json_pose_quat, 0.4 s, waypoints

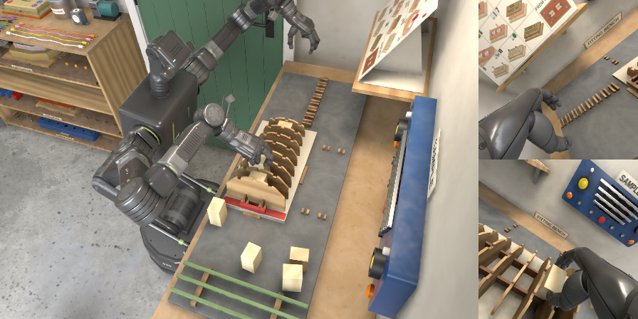R 460 -117 170, 12 10 -99, 99 0 12, 47, tips 15 16 125, 24 78 125, 7 78 125, -10 42 56, -22 42 51. L 452 400 242, -2 3 -100, -100 0 2, 62, tips 15 -8 124, 24 -85 126, 7 -85 126, -10 -40 66, -21 -39 59. Base. Camera 755 -819 1071, -30 58 -76, 92 37 -8
{"right": {"position": [0.460, -0.117, 0.170], "rotation": [0.008, 0.701, 0.709, 0.076], "gripper": 0.047, "thumb": [0.015, 0.016, 0.125], "index": [0.024, 0.078, 0.125], "middle": [0.007, 0.078, 0.125], "ring": [-0.010, 0.042, 0.056], "little": [-0.022, 0.042, 0.051]}, "left": {"position": [0.452, 0.400, 0.242], "rotation": [0.006, -0.707, 0.707, 0.017], "gripper": 0.062, "thumb": [0.015, -0.008, 0.124], "index": [0.024, -0.085, 0.126], "middle": [0.007, -0.085, 0.126], "ring": [-0.010, -0.040, 0.066], "little": [-0.021, -0.039, 0.059]}, "base": [0.000, 0.000, 0.000]}

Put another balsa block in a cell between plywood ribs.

{"right": {"position": [0.473, -0.117, 0.140], "rotation": [-0.030, 0.705, 0.708, 0.038], "gripper": 0.032, "thumb": [0.016, 0.027, 0.123], "index": [0.023, 0.072, 0.125], "middle": [0.007, 0.073, 0.124], "little": [-0.021, 0.041, 0.051]}, "left": {"rotation": [0.007, -0.707, 0.707, 0.018], "ring": [-0.010, -0.040, 0.065]}}
